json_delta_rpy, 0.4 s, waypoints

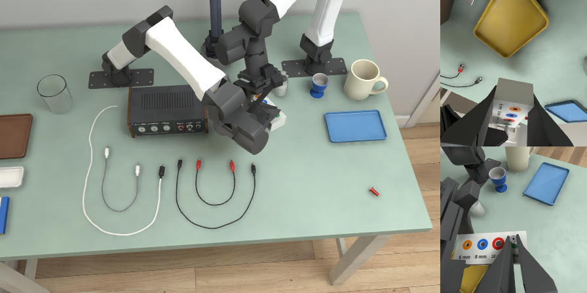R 309 131 133, -40 61 -68, 79 61 8, 10. L 235 86 93, 44 17 -88, -51 86 -9, 47. Camera 926 -44 998, -51 3 -86, 7 100 -1

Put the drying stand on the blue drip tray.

{"right": {"position": {"x": 1.3, "y": 0.1, "z": 1.8}, "rotation": {"roll": -0.5, "pitch": -0.1, "yaw": 0.0}, "grip": 0.08}, "left": {"position": {"x": 1.4, "y": -0.1, "z": 0.3}, "rotation": {"roll": 0.0, "pitch": -0.4, "yaw": 0.0}, "grip": 0.58}}
